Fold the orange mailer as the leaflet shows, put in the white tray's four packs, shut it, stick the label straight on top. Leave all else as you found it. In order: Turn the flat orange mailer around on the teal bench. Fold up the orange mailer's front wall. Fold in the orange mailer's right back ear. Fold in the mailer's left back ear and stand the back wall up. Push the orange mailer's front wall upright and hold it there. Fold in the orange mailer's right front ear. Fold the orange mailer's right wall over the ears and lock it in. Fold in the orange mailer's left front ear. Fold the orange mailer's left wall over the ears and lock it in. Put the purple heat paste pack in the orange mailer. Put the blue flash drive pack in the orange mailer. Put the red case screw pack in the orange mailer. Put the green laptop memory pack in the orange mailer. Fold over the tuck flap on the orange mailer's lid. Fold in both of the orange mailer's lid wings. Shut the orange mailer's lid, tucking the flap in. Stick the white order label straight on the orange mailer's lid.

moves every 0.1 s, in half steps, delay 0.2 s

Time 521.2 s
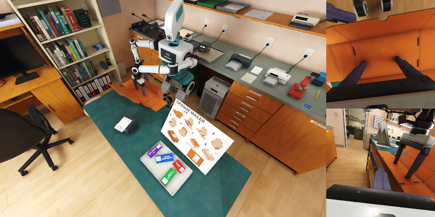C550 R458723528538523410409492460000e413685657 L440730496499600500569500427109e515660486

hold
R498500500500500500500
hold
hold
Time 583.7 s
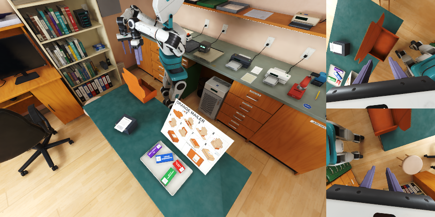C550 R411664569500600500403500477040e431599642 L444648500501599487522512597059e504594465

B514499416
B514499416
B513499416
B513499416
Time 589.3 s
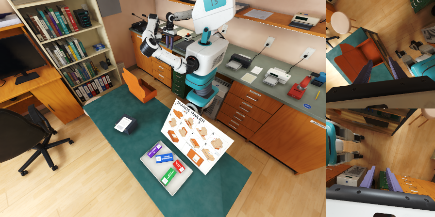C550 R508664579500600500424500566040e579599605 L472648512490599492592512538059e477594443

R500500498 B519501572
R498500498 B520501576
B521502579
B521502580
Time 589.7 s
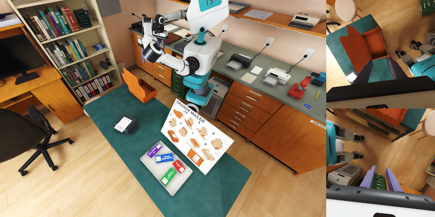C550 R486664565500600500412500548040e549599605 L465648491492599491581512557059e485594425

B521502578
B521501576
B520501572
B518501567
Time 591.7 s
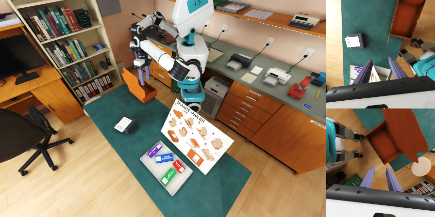C550 R449664523500600500400500499040e486600589 L466655433501599486547512588059e517600388

R503506580 L512572403495510488527e531552458
R503506578 L512570403495510488500
R503506578 L513572401493508488514
R505506578e533512554 L513572401493508488500
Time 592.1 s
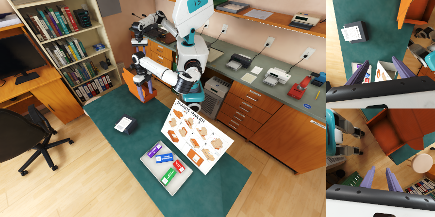C550 R450666541500600499400500499040e491603604 L469671411510598483554509584086e523612379

R505508580e535512552 L513570401493510488515
R505506580 L511570400493510488500
R503506578 L511570400495508488508
R501506570 L511570400495508488500e515546487
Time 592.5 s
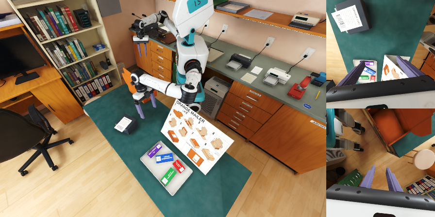C550 R451667560500600499400500499040e499606616 L472688387519595477561507579124e528623373

R502506560 L511570400493510488500e511540491
R503504546 L509572400493510488500e504534494
R502502534 L508568402495508488500
R501500518 L508562410495508490500
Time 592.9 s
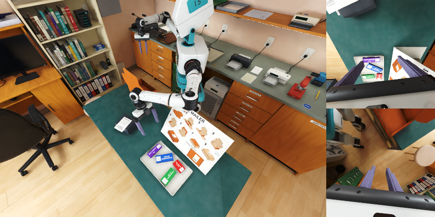C550 R451668572500600499400500499040e505610624 L475704366527592473566502575124e530632371

R500500506 L505554422495508492500
L504542438494506494500e488516501
L503530456496504496500
L500516476
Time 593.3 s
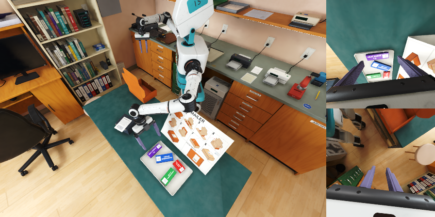C550 R451668574500600500400500499040e506611625 L477714351532589469570499572124e528635372

hold
hold
hold
hold
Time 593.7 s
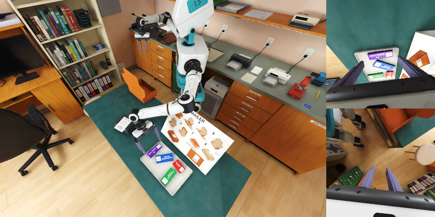C550 R451668574500600500400500499040e506611625 L477716348533589468570500571124e527636372

hold
R502500500
L500498502
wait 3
L504502496517500517500
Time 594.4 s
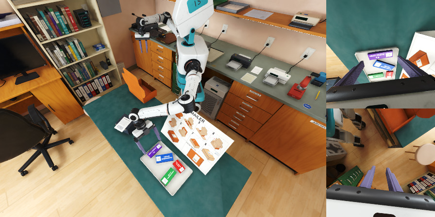C550 R451668574500600500400500499040e506611625 L477716349532589468570500571124e527636372

L509504493532500532500
L509502493524500526500
L502500498509500511500
hold
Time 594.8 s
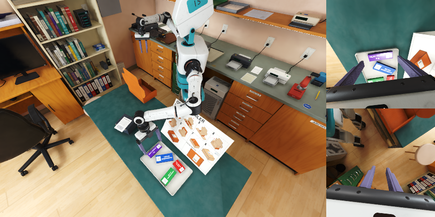C550 R452668574500600500400500499040e506611625 L478716347518597482570500571124e540639369

hold
L504524494
L507548488
L505558488
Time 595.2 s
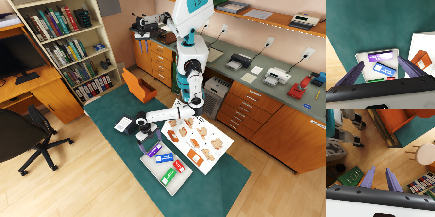C550 R451668574500600500400500499040e506611625 L478718347517597483570500571124e540639369

L505552492
L504532498
hold
L500500500
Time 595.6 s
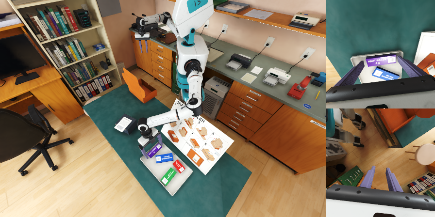C550 R451668574500600500400500499040e506611625 L479728346517597483570500571124e538640369

L500500500500500500482
hold
hold
hold
hold
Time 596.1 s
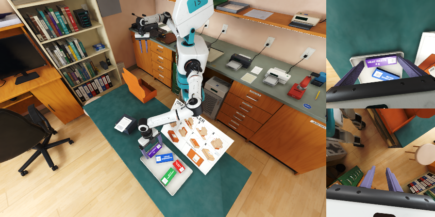C550 R451668574500600500400500499040e506611625 L479728346517597483570500571109e538640369

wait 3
L498482500
L496464506500504500500
L492454528500514500500
L491452551502526498500
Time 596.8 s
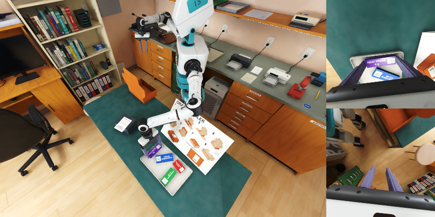C550 R451668574500600500400500499040e506611625 L479726346517597483571500571109e539640369

L489454579502534498500
L489460604504538496500
L493466614504538494500
L496470618506536494500
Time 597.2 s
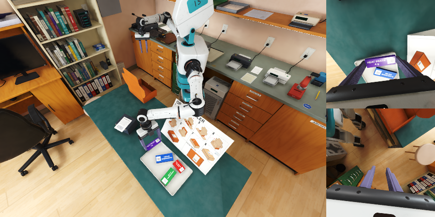C550 R451668574500600500400500499040e506611625 L477716359514597481584499555109e542640369

L504472621508536495500
L510474621509536493500
L516476621509536493500
L520476622509538491500e457478509
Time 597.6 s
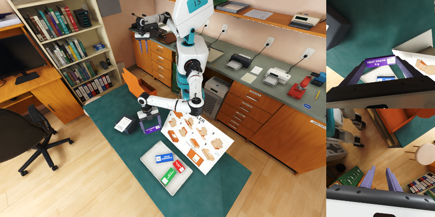C550 R451668574500600500400500499040e506611625 L477709385512597481596494529109e537638370

L526478620509540491500e451472513
L526480618509540493500
L526482620509538493500
L522484622508538495500
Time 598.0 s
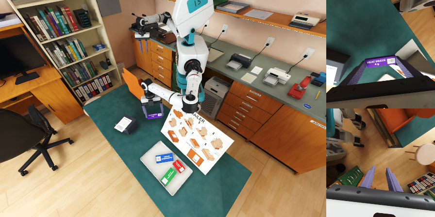C550 R451668574500600500400500499040e506611625 L481704410511598482599488500109e527633372

L514488625508538497500e413462544
L508490625506536498500e402460562
L500492624506534500500e401464576
L494496626506534502500e402470592
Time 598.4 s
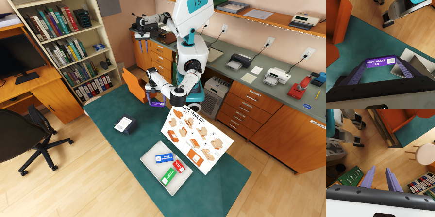C550 R451668574500600500400500499040e506610625 L485700436509598483595487471109e508625382

L486498625504532504500e407472602
L478498625503532508500
L470502624501534512500
L462508618501536516500
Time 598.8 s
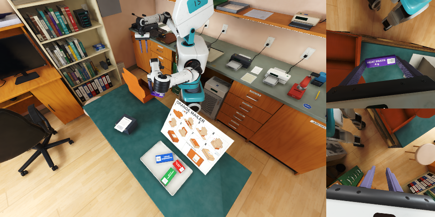C550 R451668574500600500400500499040e506611625 L483699463501598482585490448109e487618404

L452514597501532518500
L441522572499526516500
L426536553e478516555
L419550545502504502500
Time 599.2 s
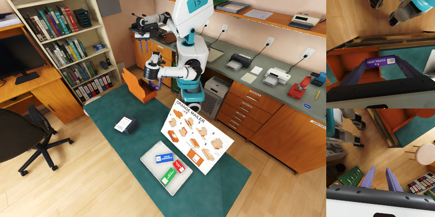C550 R451668574500600500400500499040e506611625 L474701485485597483570498429109e477618425

L434566532
L457578519
L479582511
L494578504502500502500
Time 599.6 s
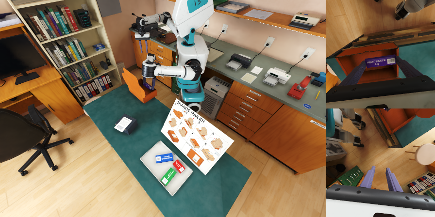C550 R451668574500600500400500499040e506610625 L459713493483597483567498426109e474626433

L500558502
L500534502
L500516500
hold
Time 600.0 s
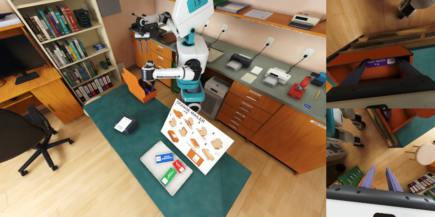C550 R451668574500600500400500499040e506610625 L458727494483597483567499426109e472634435

hold
hold
L500500500500500500512
hold
hold
